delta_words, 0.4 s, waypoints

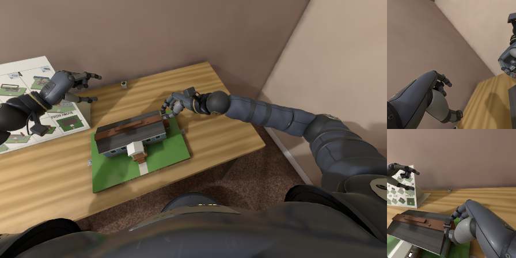R -110 456 339, -71 65 -25, -36 -3 93, 7, tips 16 32 124, 16 64 125, 7 45 63, -10 43 56, -22 42 51. L -340 366 382, 46 67 59, -41 75 -53, 43, tips 15 -7 124, 15 -86 125, 6 -43 74, -10 -40 66, -21 -39 59. Base. Camera 1378, 0 86 51, 100 0 0

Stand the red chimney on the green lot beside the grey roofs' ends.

R down 8 close 7t501514496i502487496m500500500r500499500l501500501 L right 0 open 1t500500500m500500500r500500500l500500500
